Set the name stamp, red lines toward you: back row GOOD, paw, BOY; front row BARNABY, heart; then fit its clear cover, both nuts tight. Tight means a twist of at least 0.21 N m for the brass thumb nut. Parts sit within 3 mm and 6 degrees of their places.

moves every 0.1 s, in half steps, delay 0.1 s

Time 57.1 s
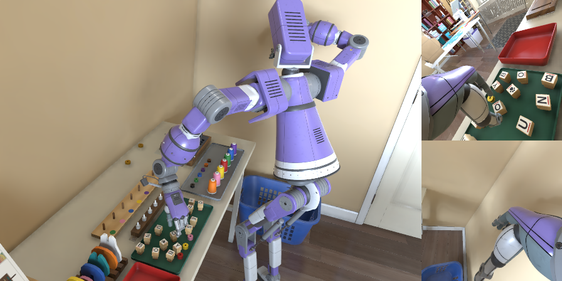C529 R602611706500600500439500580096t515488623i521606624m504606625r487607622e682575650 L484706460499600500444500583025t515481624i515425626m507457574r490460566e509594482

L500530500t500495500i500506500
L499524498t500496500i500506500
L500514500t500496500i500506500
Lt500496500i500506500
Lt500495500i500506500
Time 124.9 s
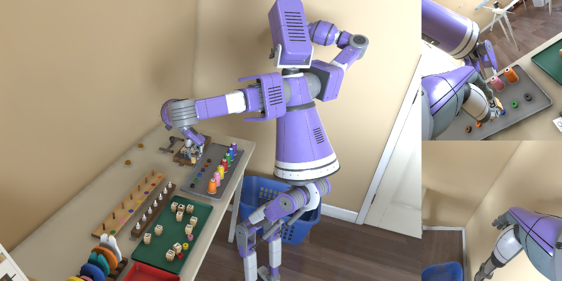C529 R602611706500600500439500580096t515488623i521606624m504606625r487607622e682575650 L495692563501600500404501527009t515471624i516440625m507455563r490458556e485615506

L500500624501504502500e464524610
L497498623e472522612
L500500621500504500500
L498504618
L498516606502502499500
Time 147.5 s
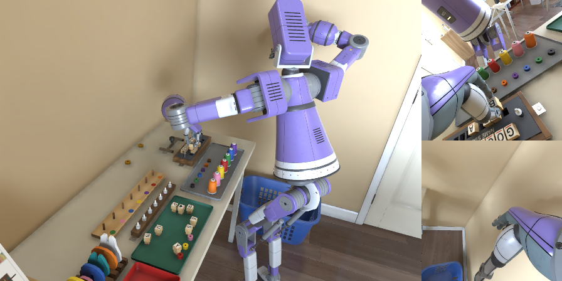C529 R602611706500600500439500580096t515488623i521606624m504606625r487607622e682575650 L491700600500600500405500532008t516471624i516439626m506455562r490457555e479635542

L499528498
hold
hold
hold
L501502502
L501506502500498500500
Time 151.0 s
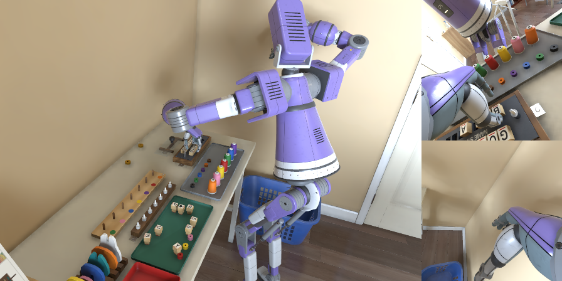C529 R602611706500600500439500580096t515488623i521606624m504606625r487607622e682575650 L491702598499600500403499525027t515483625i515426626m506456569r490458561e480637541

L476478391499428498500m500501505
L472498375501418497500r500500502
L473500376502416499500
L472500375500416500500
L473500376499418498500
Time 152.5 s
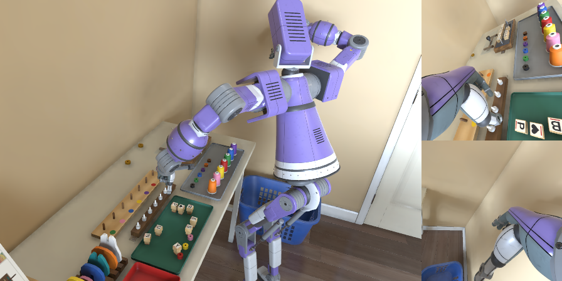C529 R602611706500600500439500580096t515488623i521606624m504606625r487607622e682576650 L471697505500600501534500406026t515482625i515425626m506457574r490459566e518591477

L473500376498416501500
L473500376500416500500
L472500375500416500500
L472502379500418500500
L476512393498428501500
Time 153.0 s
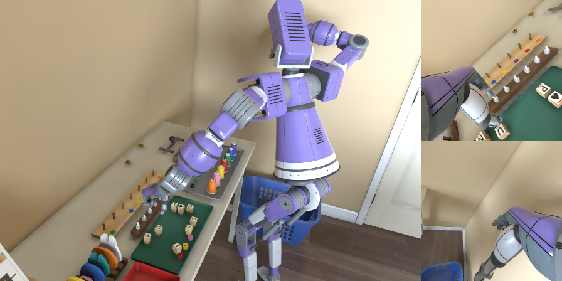C529 R602611706500600500439500580096t515488623i521606624m504606625r487607622e682575650 L465697472500600501590500455026t515482625i515425626m506457574r490459566e529593472

L480524416498442501500
L485538444498460501500
L489544467498476501500
L495532487
L498512497
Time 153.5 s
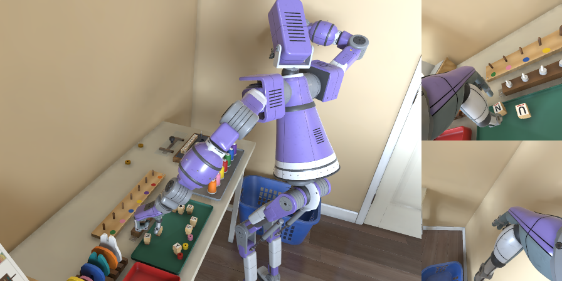C529 R602611706500600500439500580096t515488623i521606624m504606625r487607622e682575650 L461705455500600501600500494026t515482625i515425626m506457574r490459566e529601470

hold
L498498501499500498500
hold
hold
L501514502t500497500i500504500
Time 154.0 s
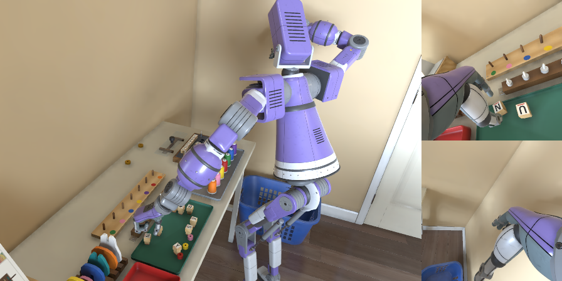C529 R602611706500600500439500580096t515488623i521606624m504606625r487607622e682575650 L461706455500600500600500494026t515482625i515425626m506457574r490459566e528602470

L501528502t500495500i500506500
L500532500t500495500i500506500
L500526500t500495500i500506500
L500514500t500495500i500506500
Lt500495500i500506500
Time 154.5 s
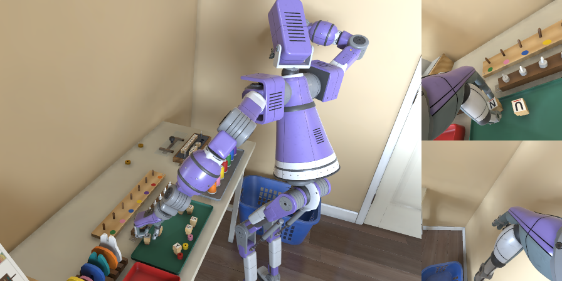C529 R602611706500600500439500580096t515488623i521606624m504606625r487607622e682575650 L461712455500600500600500494016t515476625i515433626m506457574r490459566e528607470

Lt500495500i500506500
Lt500495500i501507500
Lt500499500i500503500
Lt500493498i501508497m500500499r500500499
Lt501486496i502514495m500500497r500500497
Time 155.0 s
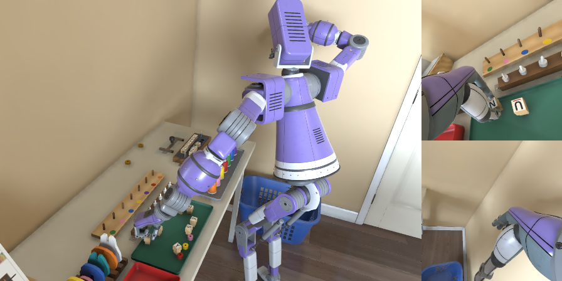C529 R602611706500600500439500580096t515488623i521606624m504606625r487607622e682575650 L461712455500600500600500494010t515472625i515438626m506457574r490459566e528607470

Lt502481494i503517493
Li503516494m500500497r500500497
Lt502481494i503517494m500500497r500500497
L500496500m500500497
L500474500t502482495m500500497r500500497
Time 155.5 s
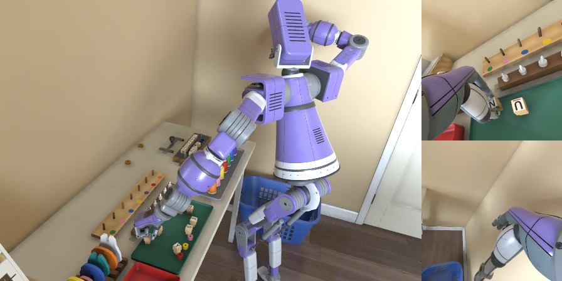C529 R602611706500600500439500580096t515488623i521606624m504606625r487607622e682575650 L461712455500600500600500494007t515471624i516439626m507456570r490459561e528607470

L502446503500502500500
L505424520500512500500i503518494m500500497r500499497
L511414545501526502500e520422507
L518434580500548500500m500500497r500499498e520438507
L525462608500566500500e510458508
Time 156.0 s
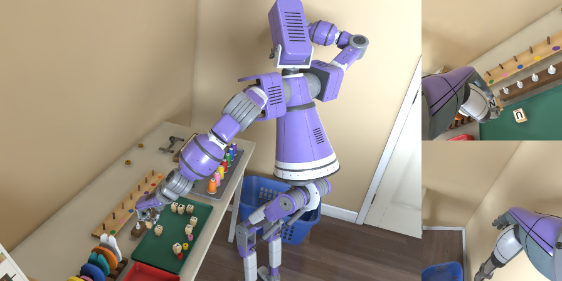C529 R602611706500600500439500580096t515488623i521606624m504606625r487607622e682575650 L462696462500600500598500481007t515470624i517439626m507456566r490458557e530594471

L528484625502576499500i502518493m500499498r500499499e496472509
L529496630502578499500
L528502628502578499500
L529502627502578499500
L530500629502578499500
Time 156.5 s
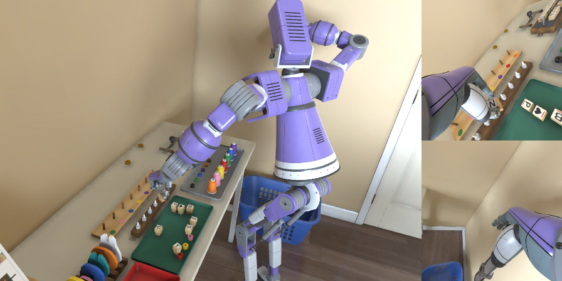C529 R602611706500600500439500580096t515488623i521606624m504606625r487607622e682575650 L469692494500600499565500424008t515471624i517440626m507455564r490457556e528586474

L529500630502578499500
L528502628502578499500
L529502627502578499500e434504537
L529500627502578499500e431510541
L528500628500576500500
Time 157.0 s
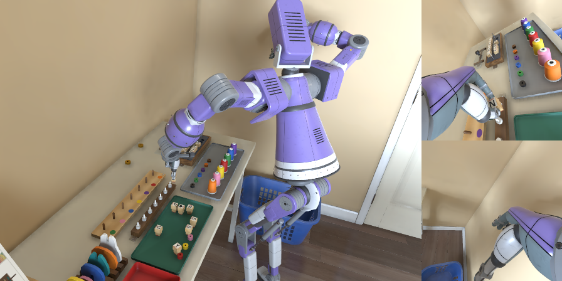C529 R602611706500600500439500580096t515488623i521606624m504606625r487607622e682575650 L477692527500600500500500400008t515471624i517440626m507455564r490457556e513585482

L527500626500574500500
L529500627502576499500
L530498629502578499500t503482494m500500499
L528498628502576499500
L528500628503576501500
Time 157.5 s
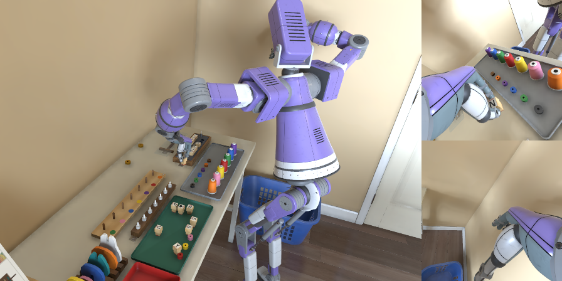C529 R602611706500600500439500580096t515488623i521606624m504606625r487607622e682575650 L484693560501600500436500423008t515471624i517440626m507455563r490457556e494593495

L526500629501576502500
L524498626501574502500e463668601
L524498630501576502500e469648642
L528498632501578502500
L529502627499576503500
